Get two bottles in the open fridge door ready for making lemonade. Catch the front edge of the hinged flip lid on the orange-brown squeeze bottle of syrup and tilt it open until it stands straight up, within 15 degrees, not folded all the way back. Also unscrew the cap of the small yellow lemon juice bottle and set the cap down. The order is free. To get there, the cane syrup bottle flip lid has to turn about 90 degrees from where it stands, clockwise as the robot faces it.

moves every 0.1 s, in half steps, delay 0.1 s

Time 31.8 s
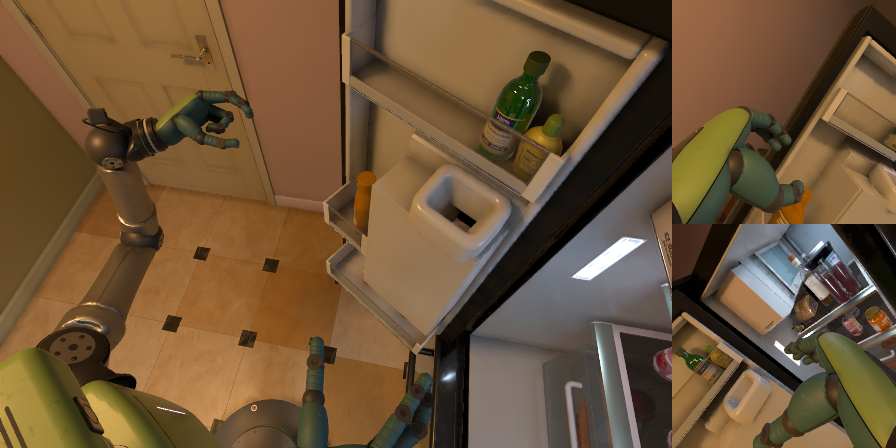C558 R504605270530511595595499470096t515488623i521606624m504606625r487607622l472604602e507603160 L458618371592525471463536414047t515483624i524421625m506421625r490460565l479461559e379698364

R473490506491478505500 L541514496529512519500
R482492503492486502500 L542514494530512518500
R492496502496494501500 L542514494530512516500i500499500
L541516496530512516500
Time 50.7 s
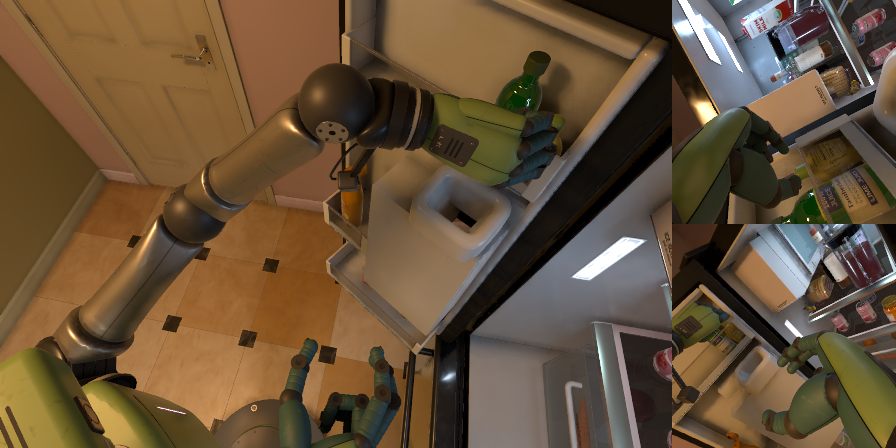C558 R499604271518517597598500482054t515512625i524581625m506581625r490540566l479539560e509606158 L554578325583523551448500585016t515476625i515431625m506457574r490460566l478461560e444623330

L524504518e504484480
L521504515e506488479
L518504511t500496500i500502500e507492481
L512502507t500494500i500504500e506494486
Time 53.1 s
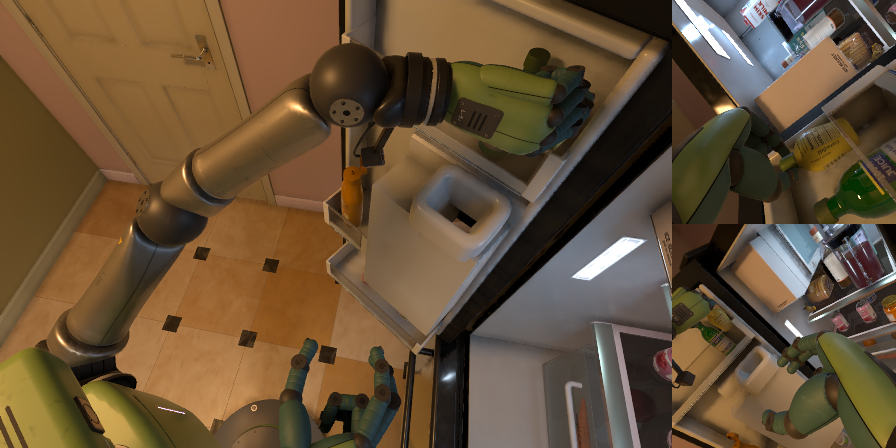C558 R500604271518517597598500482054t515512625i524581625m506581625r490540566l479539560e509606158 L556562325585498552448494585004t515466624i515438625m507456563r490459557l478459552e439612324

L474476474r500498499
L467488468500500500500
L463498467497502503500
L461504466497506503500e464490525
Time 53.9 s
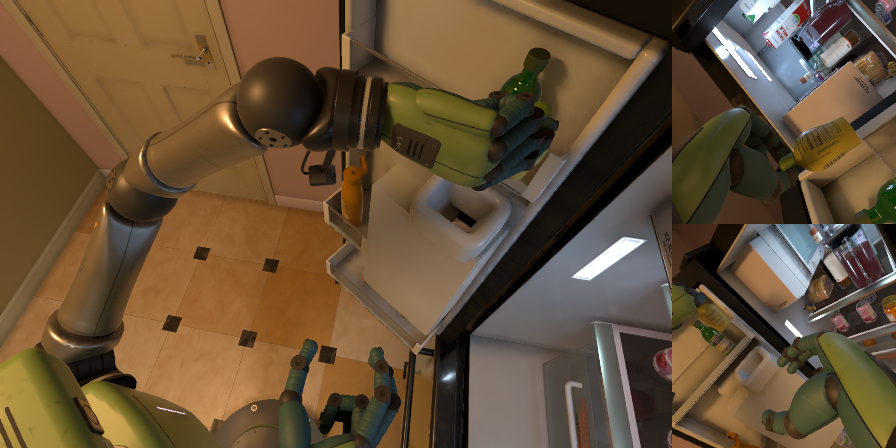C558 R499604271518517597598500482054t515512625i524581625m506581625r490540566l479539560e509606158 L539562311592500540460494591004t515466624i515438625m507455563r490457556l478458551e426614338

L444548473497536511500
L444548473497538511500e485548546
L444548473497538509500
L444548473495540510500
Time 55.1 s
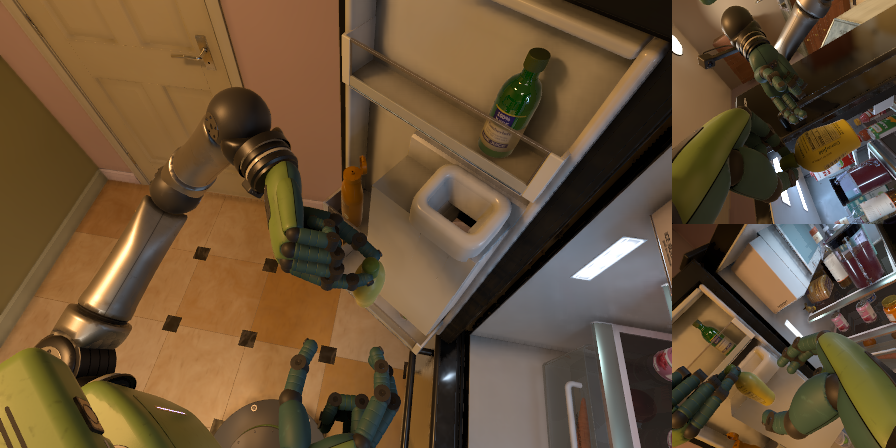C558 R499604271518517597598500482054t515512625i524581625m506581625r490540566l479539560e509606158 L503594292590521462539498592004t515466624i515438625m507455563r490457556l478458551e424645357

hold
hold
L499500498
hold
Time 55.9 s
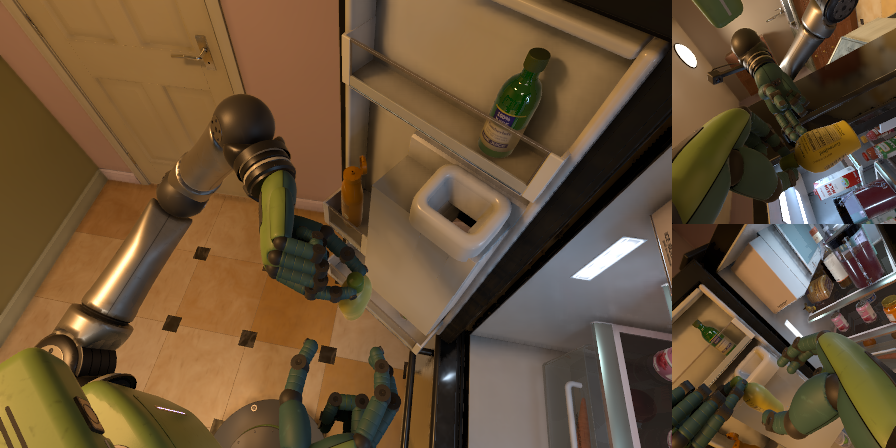C558 R500604272518517597598500482054t515512625i524581625m506581625r490540566l479539560e509606158 L502595291588522458543500590004t515466624i515438625m507455563r490457556l478458551e425646357

hold
R502504514
R506510527
R511514543
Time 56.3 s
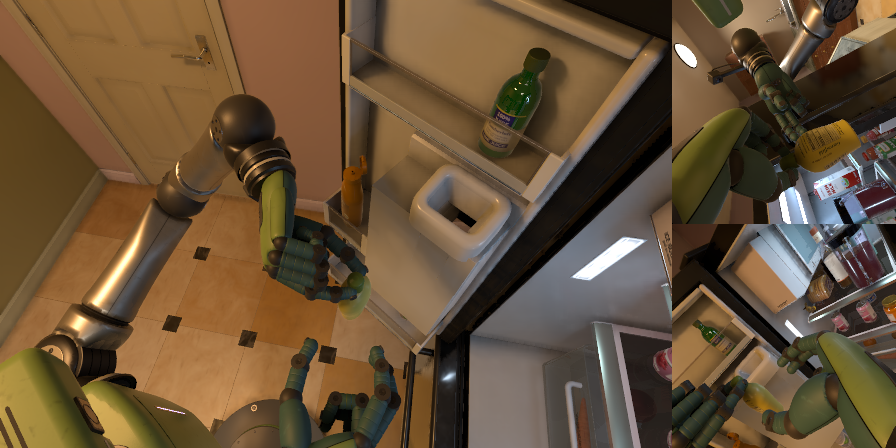C558 R500604273518517597598500482054t515512625i524581625m506581625r490540566l479539560e508604160 L502595291588522458543500590004t515466624i515438625m507455563r490457556l478458551e425646357

R512516548
R510514547e502476543
R509510543e502480541
R506508536e500482534
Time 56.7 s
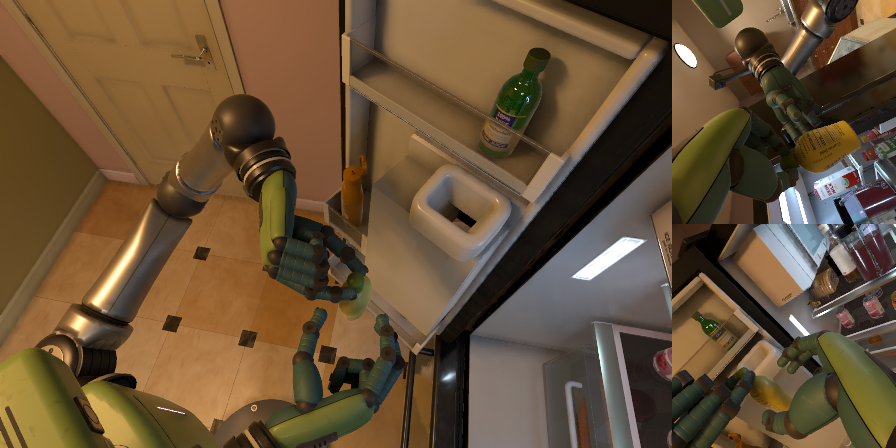C558 R502607283518517597598500482054t515512625i524581625m506581625r490540566l479539560e509599169 L501595291588522458543500590004t515466624i515438625m507455563r490457556l478458551e425646357

R504506528t500503500i500497500m500497500e498486528
R503502518t500505500i500495500m500495500 Lt501481493
Rt500505500i500495500
R500500500t500505500i500495500m500495500
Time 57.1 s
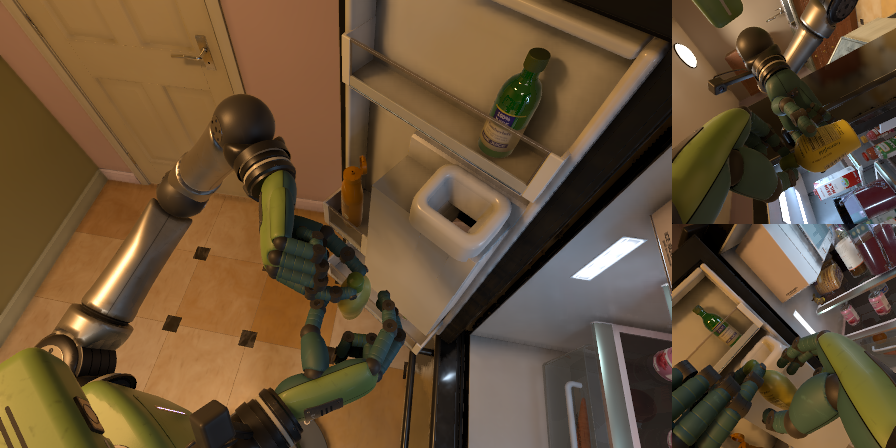C558 R503608289518517597598500482047t515516625i524578625m506577625r490540566l479539560e509597173 L502595291588522458543500590004t515466624i515438625m507455563r490457556l478458551e425646357

Rt500504500i500495500m500495500
Rt500504500i500495500m500495500
Rt500504500i500495500m500495500
R500500500t500505500i500495500m500495500
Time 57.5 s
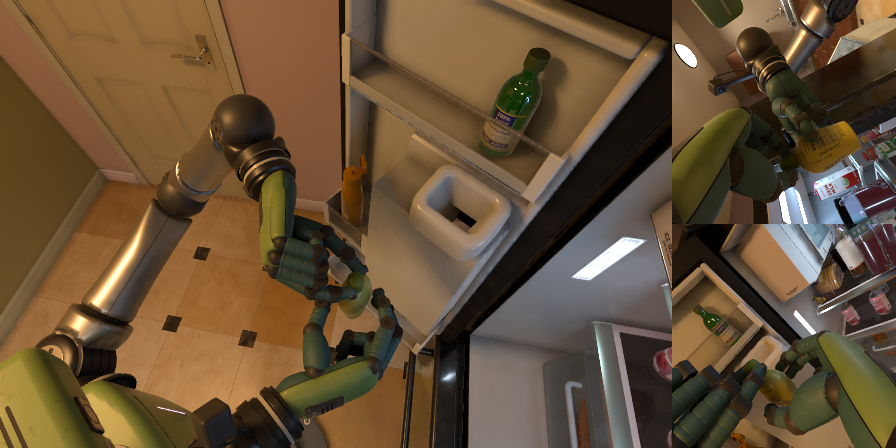C558 R503608289518517597598500482036t515521625i524572625m506571625r490540566l479539560e509597173 L502595291588522458543500590004t515466624i515438625m507455563r490457556l478458551e425646357

Rt500505500i500495500m500495500
Rt499500500i500500499m500495500
Rt500507498i500497499m500498499r500500499
Rt501517495i499492498m500495497r500500497l500500498
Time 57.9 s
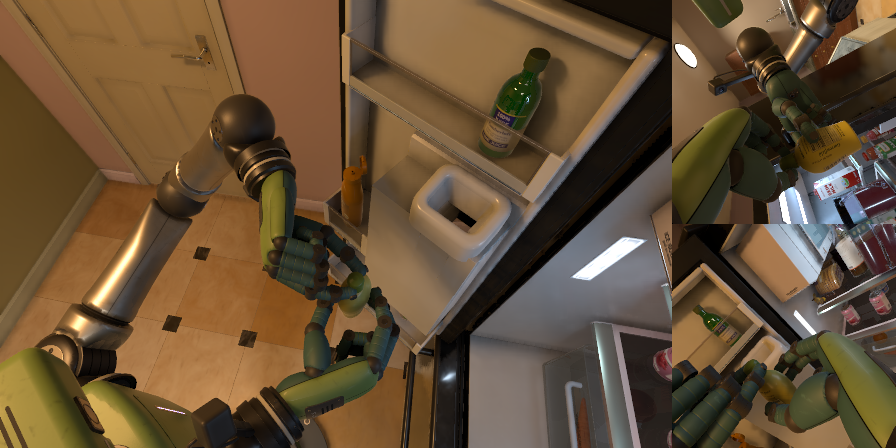C558 R503608289518517597598500482032t515521625i524570625m506567626r490540566l479539560e509597173 L502595291588522458543500590004t515466624i515438625m507455563r490457556l478458551e425646357

Rt502527492i498488497m500491495
Ri498487497m500489496r500500497l501500497
Rr500500497
R500500500500502500500t503528491i498485496m499487495r500500497l501501497 Lt502477491i504523490
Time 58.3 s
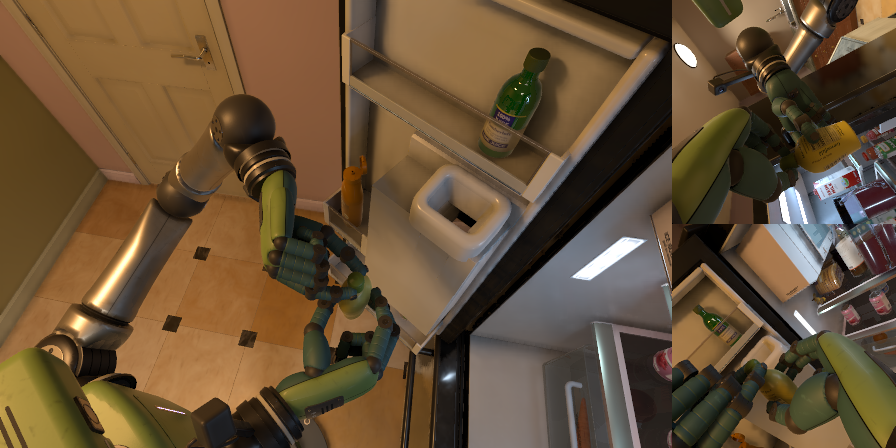C558 R503608289518517597598500482029t515524624i524569625m506568625r490540563l479539557e509597173 L502595291588522458543500590004t515466624i515438625m507455563r490457556l478458551e425646357

R498500501500506500500t503530490i498484496r500500497 L500500500500496500500t502473488i505528487
R498500501500510500500m500487495r500500497l500500498 L500500500500492500500t503472488
R498500501500512500500l500500498e487484520 L498498499500488500500
R498500501500514500500t504530490i498484495r500501497l500500498e492484529 L498498499500484500500i504528487
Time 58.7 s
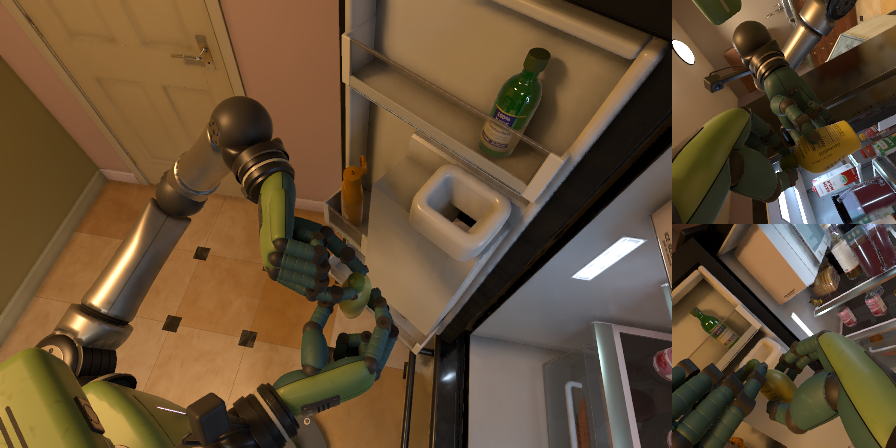C558 R503608289523517596597500477029t515524624i524569626m506567625r490540559l479540554e506594176 L502595291590522462539500592004t515466624i517438625m507455563r490457556l478458551e423645358

R498500501500516500500e501488539 L499500498502482499500
R497500503501518502500m499486494l500501498e515494550 L500500500502484499500
R499502502501514502500e540508563 L500500500500486500500
R500502500500512500500r499501499e555522567 L500500500500488500500
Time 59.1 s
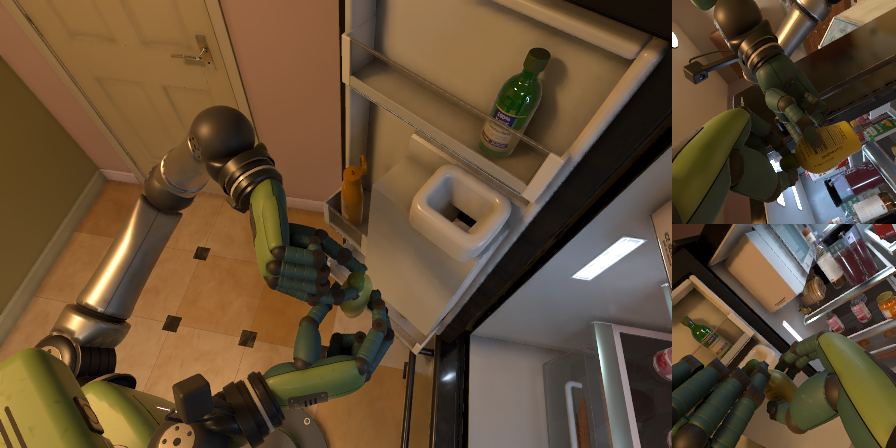C558 R503608289534517592594500466029t515525624i524569626m506567625r491541557l479541552e510594186 L502595291593523473528500596004t515466624i517439625m507455563r490457556l478458551e418643360

R501500498500508500500e538518545
R502500499
Rr500502499l500501500 Lt503471487
hold
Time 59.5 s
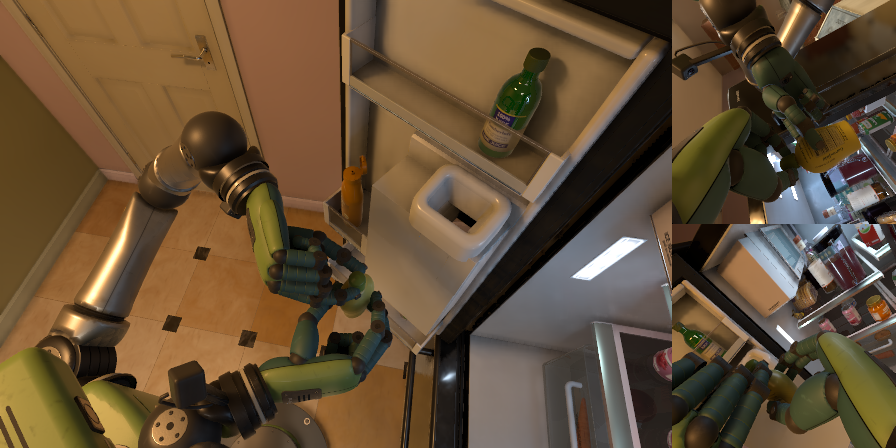C558 R503608289538517591592500462029t515524624i524569625m506567625r490542556l478541551e515596192 L502595291594523476524500597004t515466624i517439625m507455563r490457556l478458551e417642360

Rt505528490m499487495 L498500501500498500500t503473488i504526489
R499500498496500495500t505526492i498486496m499488496e506504505 L498498501498496509500t503475490i503523490
R499498498490502488500t504524493i498487496m500489496e512506511 L497496503497496520500t503477491i503522491
R501498498487502485500t504523493m500490496e513508515 L495494504496496528500t502478492i502521492
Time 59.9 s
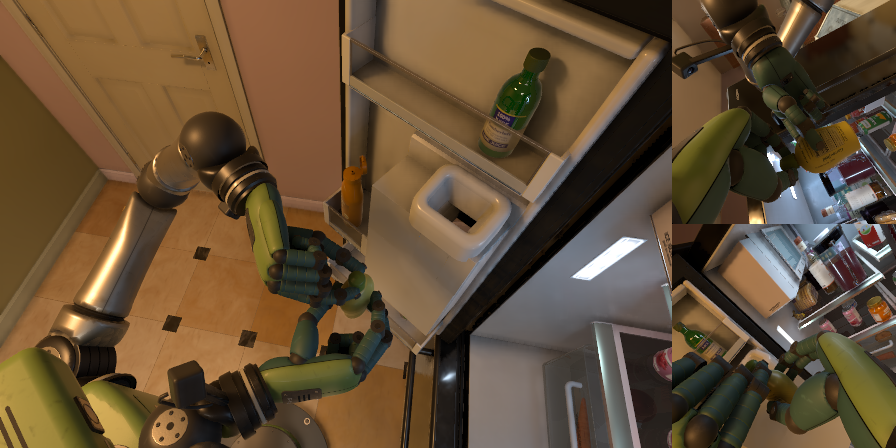C558 R503608289538518591592496462029t515524624i524569625m505567625r490543556l478542551e516597193 L501595291594527478523502597004t515466624i518439625m507455563r490457556l478458551e417639359

R503498497484502482500t504522494i499488497e514508512 L493494506493496533500t502479492i503520492
R503498495484500480500i499489497m500491497e512508511 L493494504493498533500i503519493
R503498497484500480500t503522494m500492497e509506508 L495496506492498536500t502480492
R503498497484502480500t503521494e503502503 L495496506492500536500t502480493i503518493
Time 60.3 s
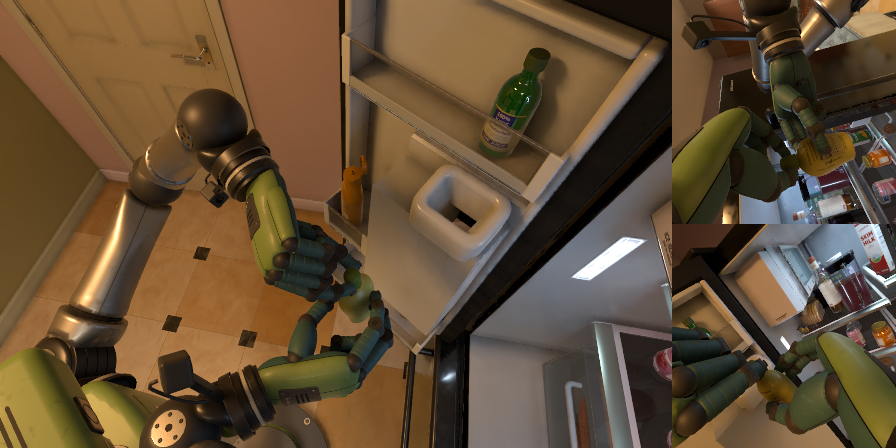C558 R504608288541524588591479463029t515523624i524568625m506567625r490543556l478542551e519598195 L500595292585548477520511597004t515466624i515439625m507455563r490457556l478458551e418632356

R501498498484502480500i498490497e498498499 L495498506492502536500t502481493
R501498496484502480500e494496493 L495498506490502536500
R503498495484500480500e493496492 L496500507490504536500t503481493
R503498497485500477500 L496500507489508534500
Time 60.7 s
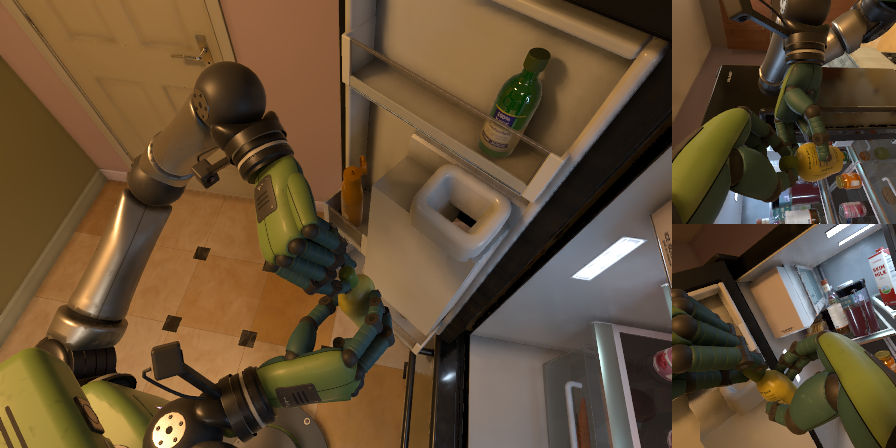C558 R504608288546528584586461467029t515523624i524568625m506567625r490543556l478542551e518598195 L499596292569567472517523596004t514466624i515438625m507455563r490457556l478458551e422628351

R503496495485502479500 L498500507489508534500e537498476
R501498496487502483500e484490482 L500502506491508532500
R501498498488500487500e484492482 L499502504493508525500
R501498498493500492500 L497500503496506514500
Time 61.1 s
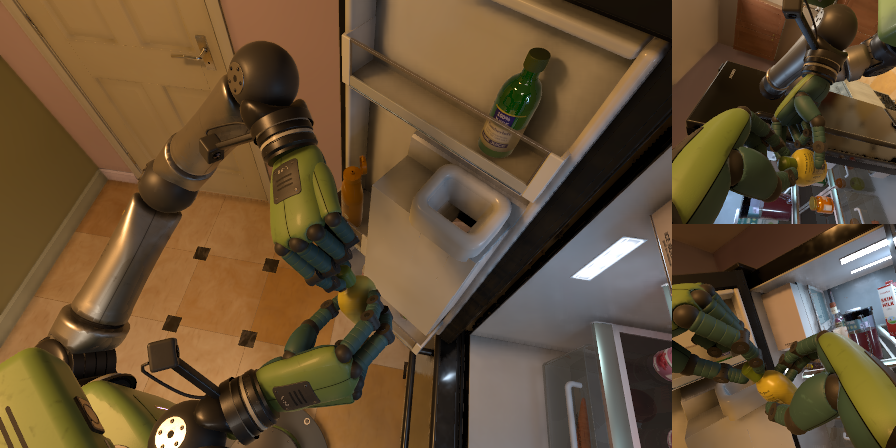C558 R504607287550531581579445472029t516523624i524568625m506566624r490543556l478542551e515596192 L498596293549579463516534593004t515466624i515438625m507455563r490457556l478458551e429627347

hold
hold
hold
Rt502521495m500494498 Lt503487496i502514496
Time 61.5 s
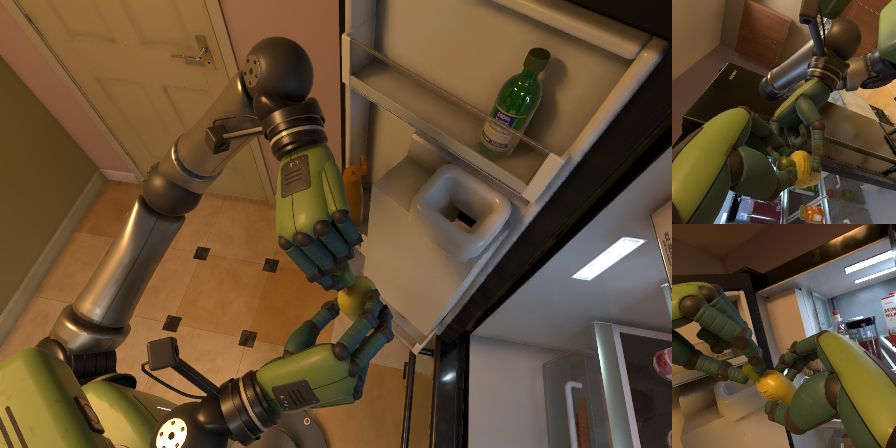C558 R504607287551531580577443473029t516523624i524568625m506566624r490543556l478542551e515596191 L498597293545580461516535592003t514465624i515439625m507455563r490457556l478458551e430627346

Lt501496499i500504499
L501500502t500501500i500499500
Lt500502500i500499500
Lt500503500i500499500
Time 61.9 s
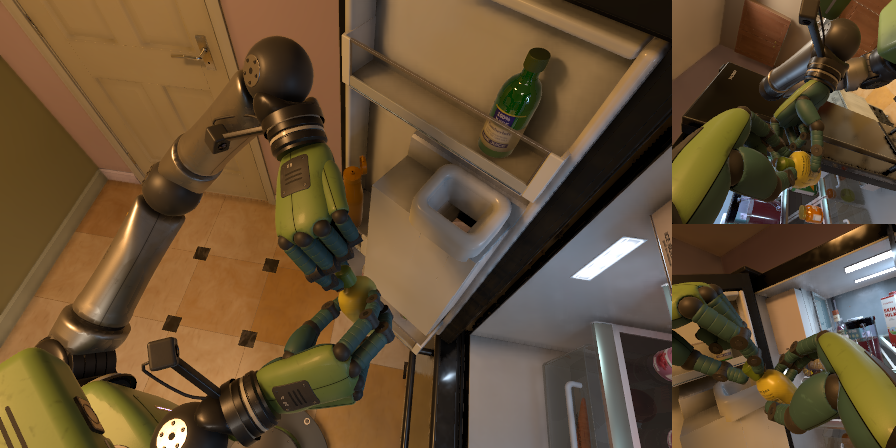C558 R504607287551531580577443473029t516523624i524569625m506567624r490543556l478542551e515596191 L498597294545580461516535592005t514466624i515437625m507455563r490457556l478458551e430627346

Lt500503500i500498500
Lt500503500i500498499
R500500500 Li500498499
hold
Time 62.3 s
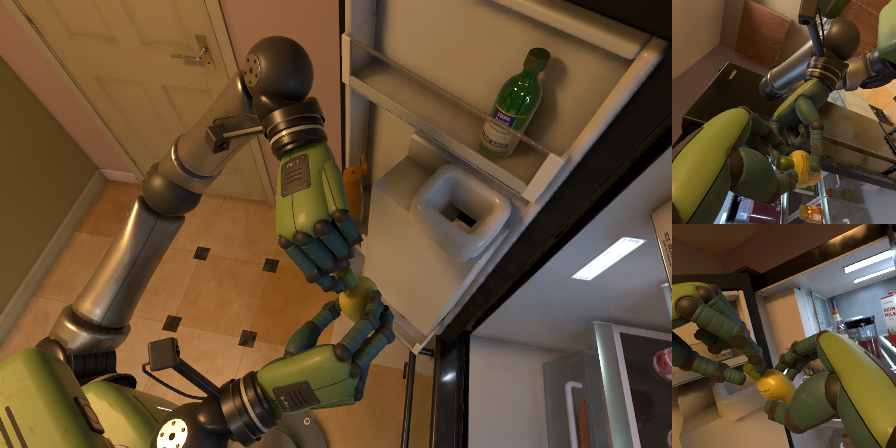C558 R504607287551531580578443473029t517523624i524569625m506567625r490543556l478542551e515596191 L498597294545580461516535592009t514469624i515434625m507455563r490457556l478458551e430627346

L502500499
L504500499i500501500
Rt500520495m499493498 L508498498
L508498498
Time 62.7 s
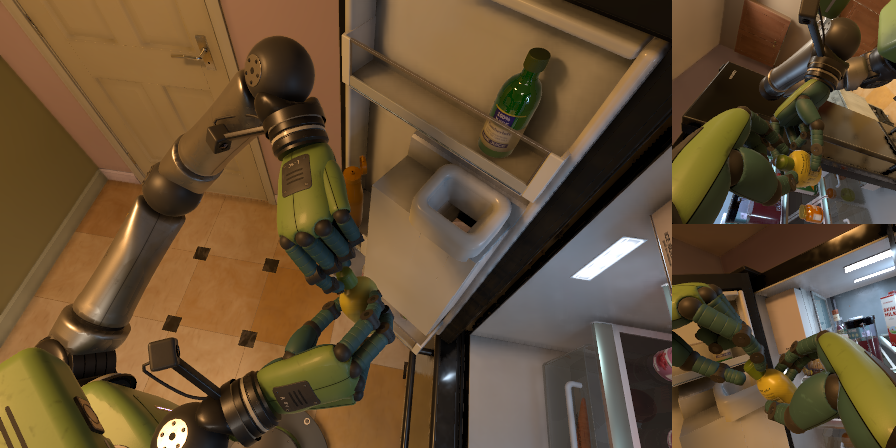C558 R505607287551531580578443473029t517524624i524569625m506567625r490543556l478542551e515596191 L499597293545580461516535592010t514470624i515433624m507455563r490457556l478458551e430627345

hold
hold
Li500501501
hold
